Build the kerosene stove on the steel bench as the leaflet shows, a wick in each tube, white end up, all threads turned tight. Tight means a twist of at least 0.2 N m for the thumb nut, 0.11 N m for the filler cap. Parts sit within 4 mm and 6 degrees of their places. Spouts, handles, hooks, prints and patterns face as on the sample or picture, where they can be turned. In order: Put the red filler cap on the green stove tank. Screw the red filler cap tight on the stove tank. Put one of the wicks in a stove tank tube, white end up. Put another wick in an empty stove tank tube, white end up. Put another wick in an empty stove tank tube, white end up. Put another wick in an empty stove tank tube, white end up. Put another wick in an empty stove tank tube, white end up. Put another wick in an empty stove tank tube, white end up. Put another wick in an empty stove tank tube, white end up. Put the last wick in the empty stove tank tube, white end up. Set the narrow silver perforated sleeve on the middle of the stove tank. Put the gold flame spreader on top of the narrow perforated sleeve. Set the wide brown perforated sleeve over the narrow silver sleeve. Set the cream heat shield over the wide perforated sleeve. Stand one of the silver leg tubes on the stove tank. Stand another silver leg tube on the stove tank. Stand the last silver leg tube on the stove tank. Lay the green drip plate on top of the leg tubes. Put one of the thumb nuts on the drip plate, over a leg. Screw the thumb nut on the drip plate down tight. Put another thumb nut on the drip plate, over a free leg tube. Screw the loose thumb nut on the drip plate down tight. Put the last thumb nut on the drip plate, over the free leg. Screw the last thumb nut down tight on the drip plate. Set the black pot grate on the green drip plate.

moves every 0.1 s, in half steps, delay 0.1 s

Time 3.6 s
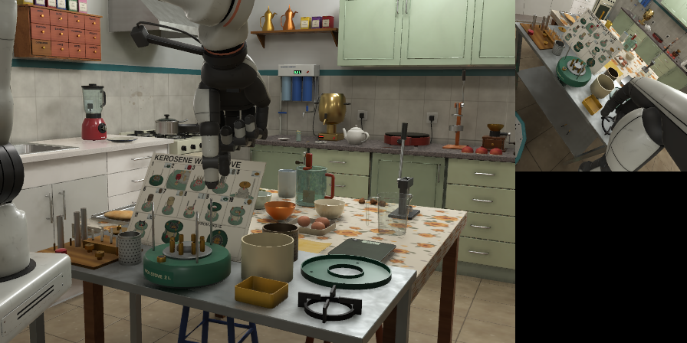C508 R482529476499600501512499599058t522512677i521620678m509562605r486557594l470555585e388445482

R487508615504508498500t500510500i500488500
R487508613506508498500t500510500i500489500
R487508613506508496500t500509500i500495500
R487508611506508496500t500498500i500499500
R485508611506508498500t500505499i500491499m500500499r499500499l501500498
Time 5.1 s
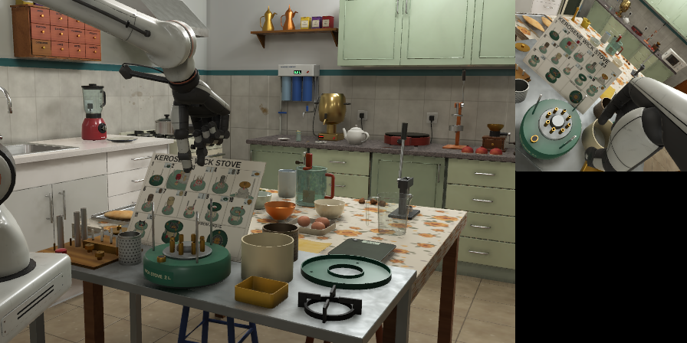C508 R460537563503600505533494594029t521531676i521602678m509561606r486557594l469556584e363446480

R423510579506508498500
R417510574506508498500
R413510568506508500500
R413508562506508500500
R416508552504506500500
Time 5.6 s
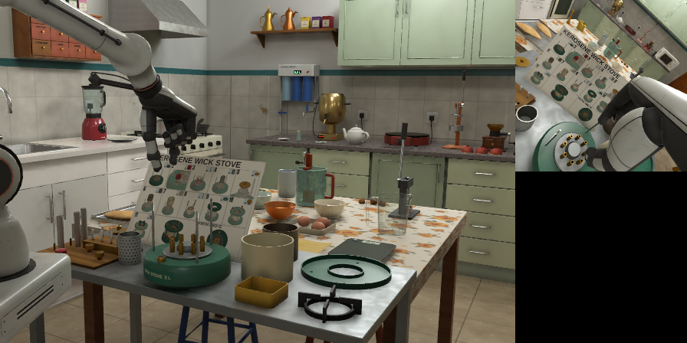C508 R438540583505600507540491591029t521531676i521602678m509561606r486557594l469555584e363447470

R422508541504504500500
R424506537504504500500
R421506533504506502500
R421506531504506502500
R421508531502506502500
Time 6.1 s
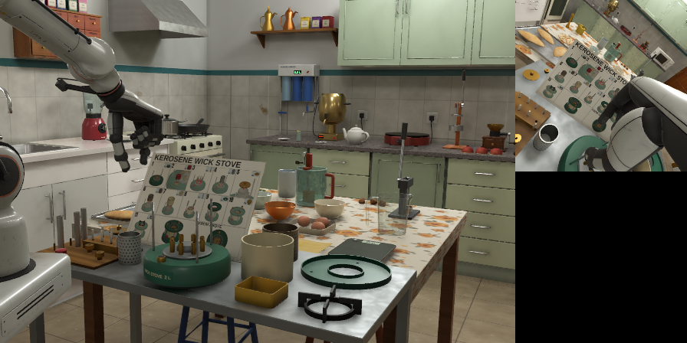C508 R419542593506599509545489589029t521531676i521602678m509561606r486557594l469555584e366448465

R415508534502506502500
R411510534502506502500
R405510534502506502500
R400510536502506502500
R396510541504506502500
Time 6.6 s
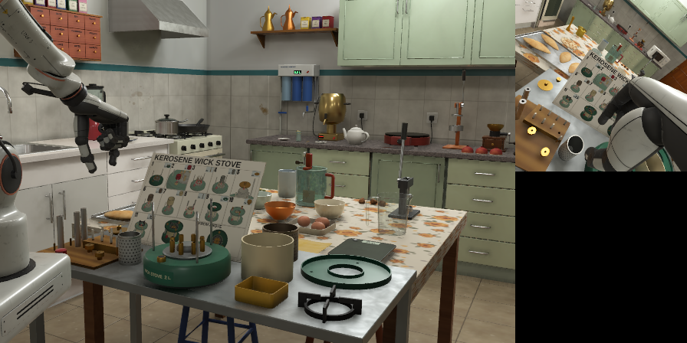C508 R396545601507599510550488586029t521531676i521602678m509561606r486557594l469555584e375447467

R398512539502506502500
R400516538500504502500
R408520536500502502500
R431524527
R459522516
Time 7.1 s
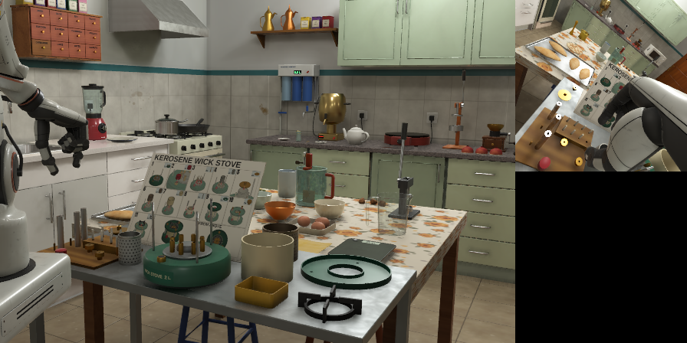C508 R369548612509599511554486583029t521531676i521602678m509561606r486557594l469555584e377445484

R484512505
R498502500
hold
hold
hold
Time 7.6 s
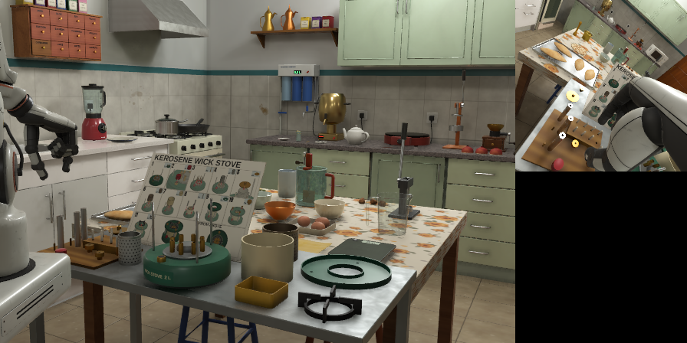C508 R363551614508599511554486583029t521531676i521602678m509561606r486557594l469556584e375445489

hold
R504498498
hold
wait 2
R502502498
R502510498e500512500
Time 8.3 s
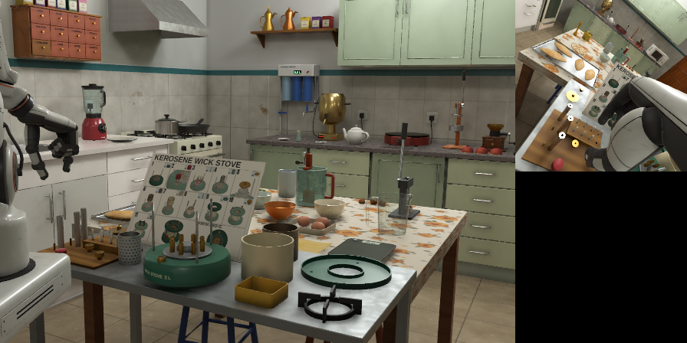C508 R363552614508599511554486583029t521531676i521602678m509561606r486557594l469555584e375445489

R502524498e500526498
R502534498e500538498
R502542500e500540500
R502552500e498542506
R500550498e498542504
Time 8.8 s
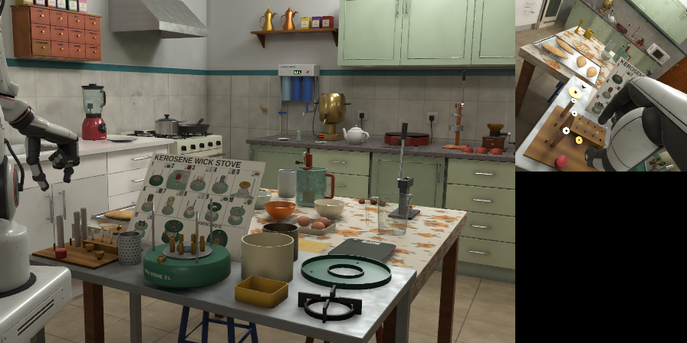C508 R363562614508599511554486583029t521531676i521602678m509561606r486557594l469556584e375454490

R500544498e500542500
R502538498e500542498
R502540500e500542500
R502540500e500542500
R502542498e500542500
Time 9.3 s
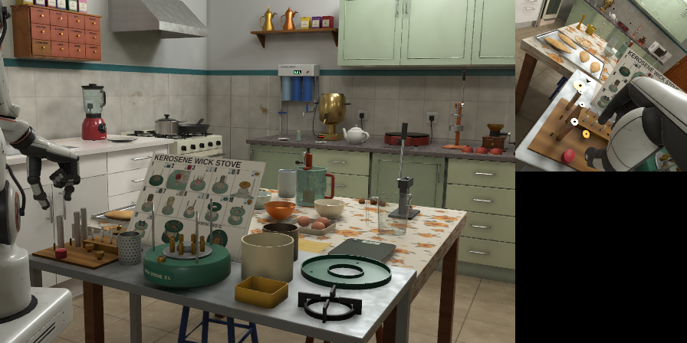C508 R363574614508599511554486583029t521531676i521602678m509561606r486557594l469555584e375465490

R502538498e500542498
R500538498e500542498
R500540500e500542500
R502542500e500542500
R502540500e500542500
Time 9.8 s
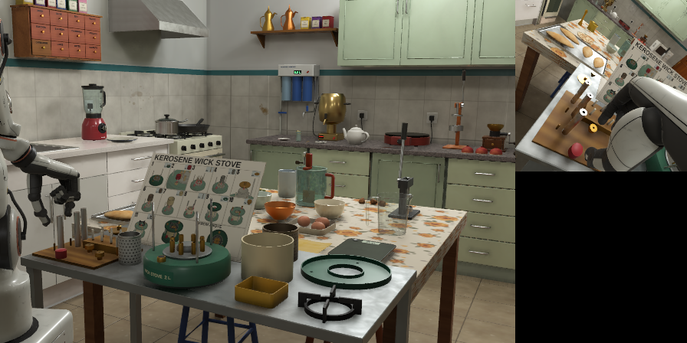C508 R363584614508599511554486583029t521531676i521602678m509561606r486557594l469556584e375474490

R500538498e500542498
R500540498e500542498
R502540498e500542498
R502532500e502540496
R502520500e502532494
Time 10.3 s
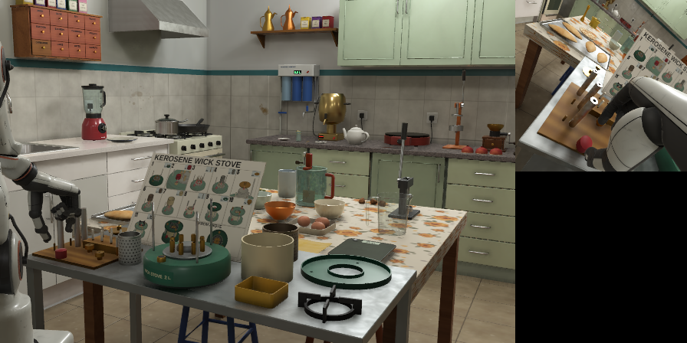C508 R363595614508599511554486583029t521531676i521602678m509561606r486557594l469556584e375486490

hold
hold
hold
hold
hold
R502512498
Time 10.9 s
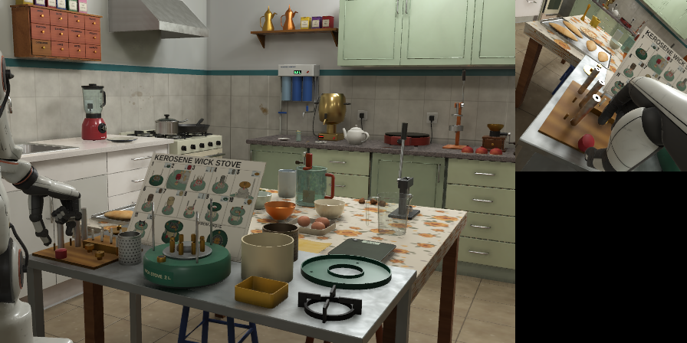C508 R363597614508599512554486583029t521531676i521602678m509561606r486557594l469555584e375490489

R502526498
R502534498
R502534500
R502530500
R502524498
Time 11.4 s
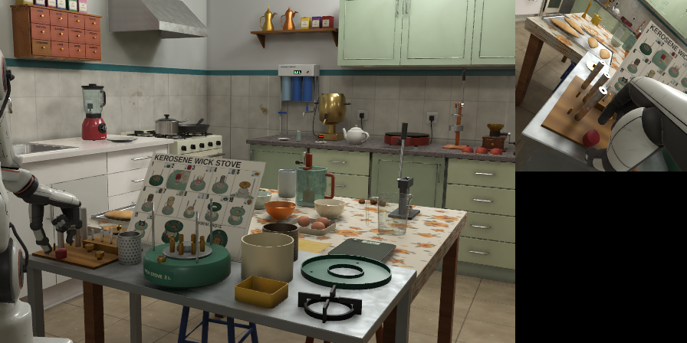C508 R363604614508599511554486583029t521531676i521602678m509561606r486557594l469555584e374490493

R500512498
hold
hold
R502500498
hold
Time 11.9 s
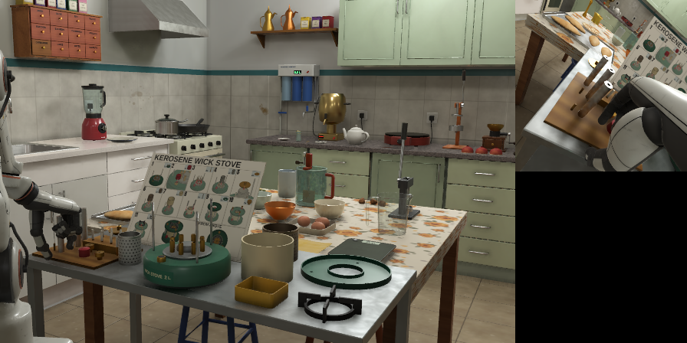C508 R363607614508599511554486583029t521531676i521602678m509561606r486557594l469556584e373490494

R504494500500502502500
R510476502500506502500
R520466505498512502500
R526466507494522504500
R530472511492530508500
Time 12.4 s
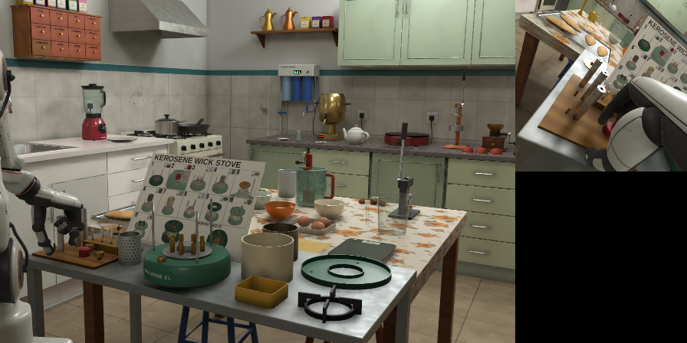C508 R366602615507599510560488579029t521531676i521602678m509561606r486557594l469555584e374490493

R534478510492534508500
R536482510492534508500
R538484510492534506500
R536492508492530506500
R528508507494518504500
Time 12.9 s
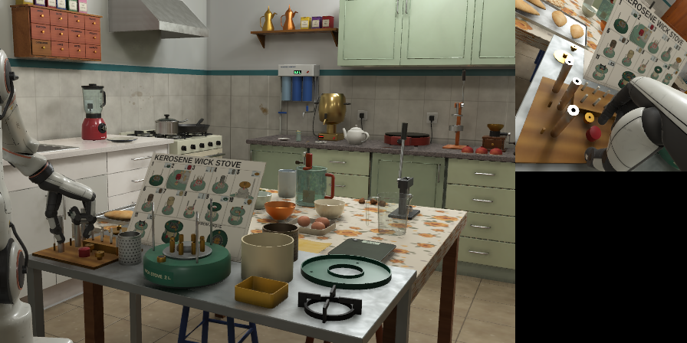C508 R375597617501600502582498557029t521531676i521602678m509561606r486557594l469555584e373491501

R520518505498506500500
R510512502
hold
hold
hold
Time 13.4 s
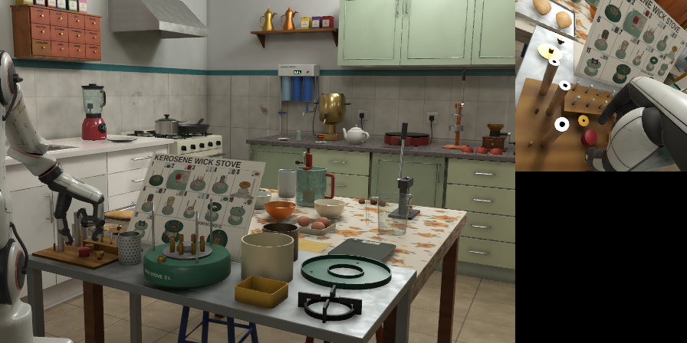C508 R378599618500600500585500553029t521531676i521602678m509561606r486557594l469555584e372491503

R502514500
R504528502
R504534502
R502528500
R500516498
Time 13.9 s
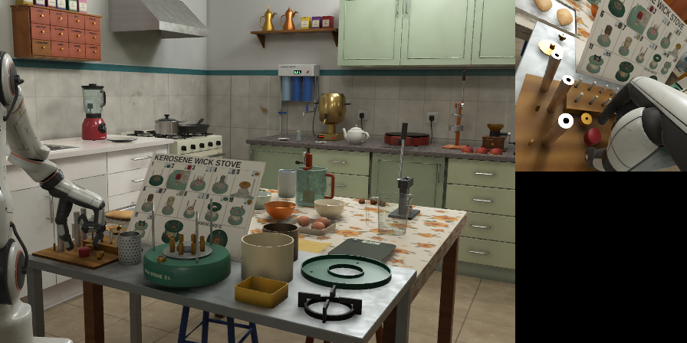C508 R379604618500600500585500553029t521531676i521602678m509561606r486557594l469555584e372492506

R500506498
hold
hold
Rt500503500i500498500
Rt500505500i500496500
Rt500505500
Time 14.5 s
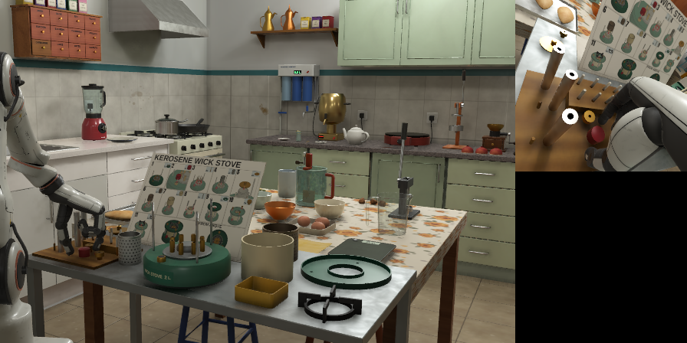C508 R379607618500600500585500553028t521532676i522601678m509561606r486557594l469555584e372492507

Rt500504500i500496500
Rt500503500i500496500
Rt500503500
Rt500503500i500496500
Rt500503500i500496500
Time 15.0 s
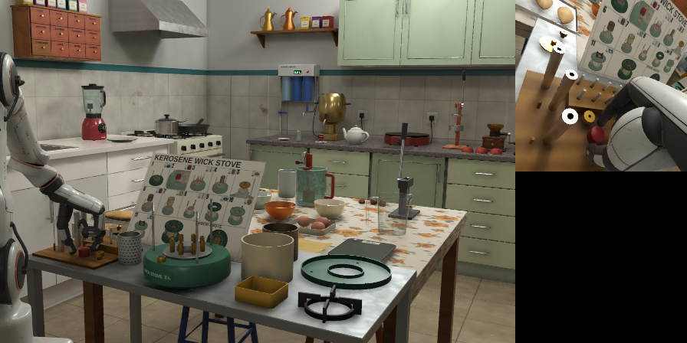C508 R379607618500600500585500553019t521538676i522596678m509561606r486557594l469555584e372492507

Rt500503500
Rt500504500i500496500
Rt500504500i500496500
Rt499500500i500496500
Rt500503499i500497499m500500499r500500499
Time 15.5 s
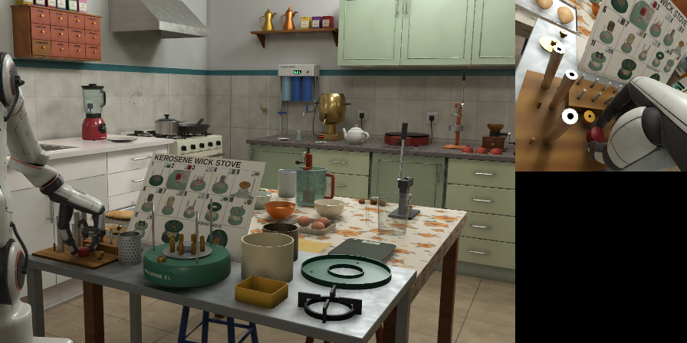C508 R379607618500600500585500553013t522542677i522592678m509561606r486557594l469555584e372492507

Rt501508498i501493498m500500496r500500496l501501497
Rt501513497i501490497m500499495l501501496
Ri501490497m500500495r500500496
Rt501512497i501488497m500500495r500500496l501501496
Rm500500495r500500496
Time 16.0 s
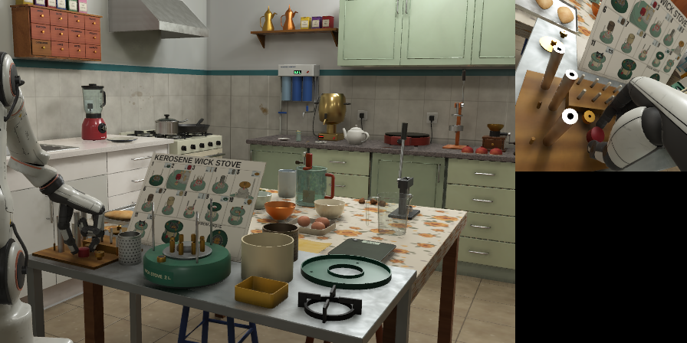C508 R379607618500600500585500553011t521543676i522590678m509561600r486557589l470557580e372492507

Rm500500496r500501496l501501497
R502496500m500500496r500501496l500501497
R502482500m500500496r500501496l500501497
R502464498m500500496r500501496l500501497
R504438494m500501496l500501497
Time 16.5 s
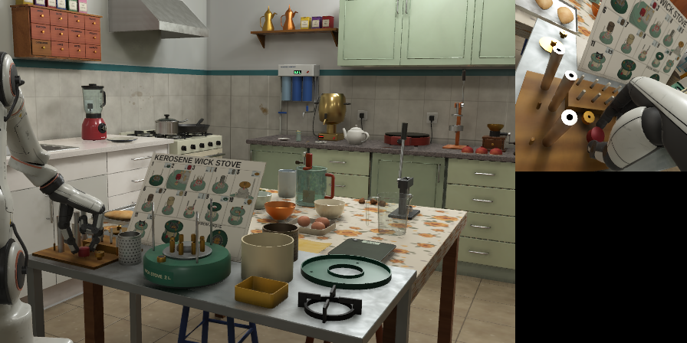C508 R379605619500600500585500553011t521543676i522590678m509562593r486558583l470558575e372492505

R510418490r499502498
R521408481500508500500m500502498r499502498
R535412472500516500500
R541430468500524500500
R542448464498532500500
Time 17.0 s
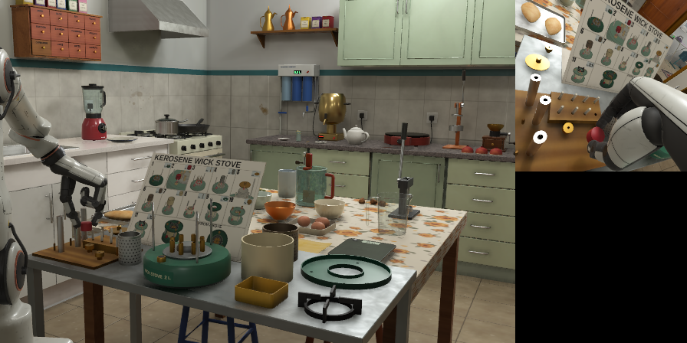C508 R384583614500600501589500546012t521543676i522590678m509564589r486560580l469559572e375490494

R544466462498536500500
R548472462498536500500
R550478460498536498500
R552484460498538498500
R552486458498538500500
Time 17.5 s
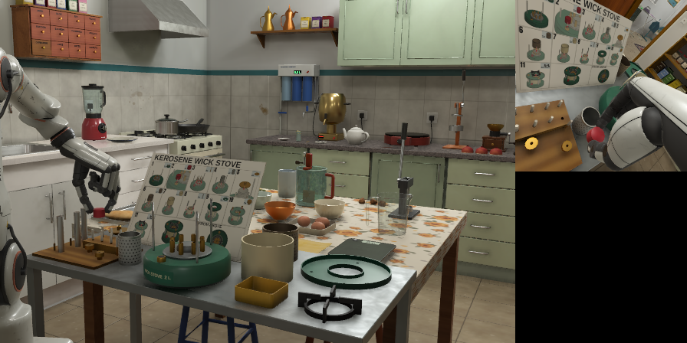C508 R396574604500600501599500515012t521543676i522590678m509564589r486560580l469559572e375490491

R552486458498536500500
R552484458498536498500
R552486460498538498500
R552486460498538498500
R552486458498536500500
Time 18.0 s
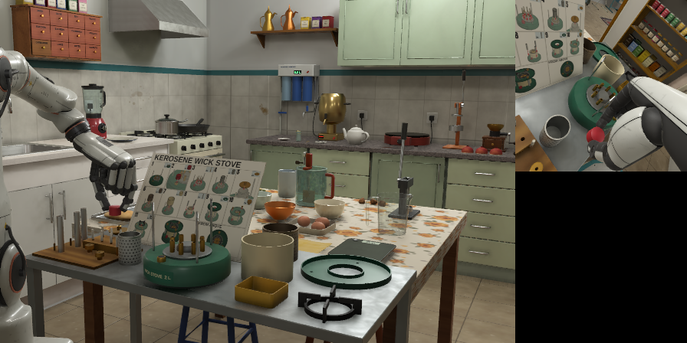C508 R409571594500600502599501484012t521543676i522590678m509564589r486560580l469559572e376490490

R552486458498536500500
R552486458498538498500
R552488458496538498500
R552488458498536498500
R554492458498538500500
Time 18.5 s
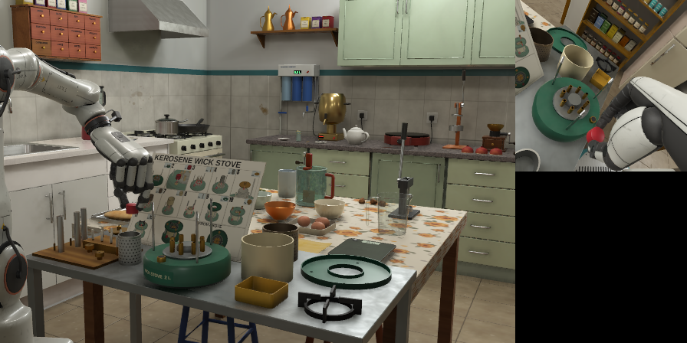C508 R424566582500600501586501450012t521543676i522590678m509564589r486560580l469559572e377490491

R554502456498538500500
R556524455498532498500
R558544455498526498500
R545570466498516498500
R527586477
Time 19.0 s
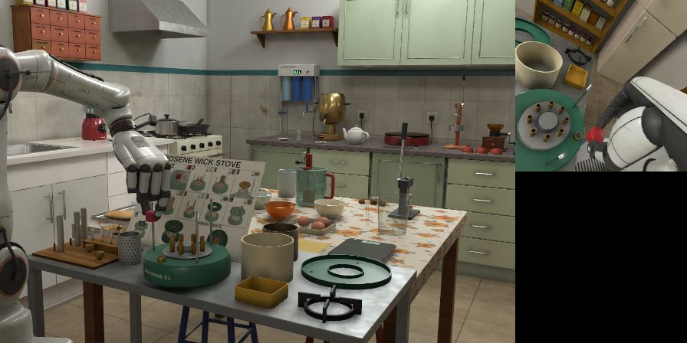C508 R438572571500600501568501427012t521543676i522590678m509564589r486560580l469559572e378490494

R510576490
R504554496
R500526498
hold
R500498500
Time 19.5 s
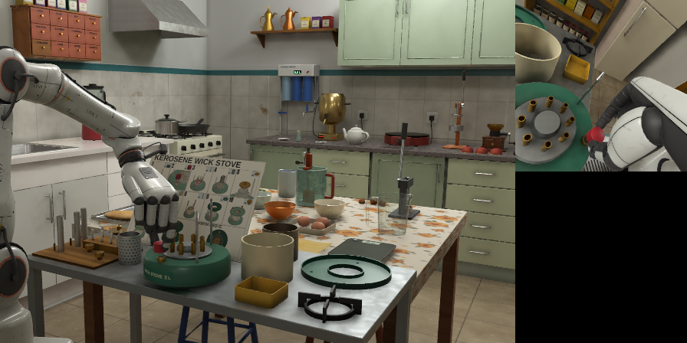C508 R441587568500600501567500426012t521543676i522590678m509564589r486560580l469559572e379490496

R500500500
hold
hold
hold
R498500500
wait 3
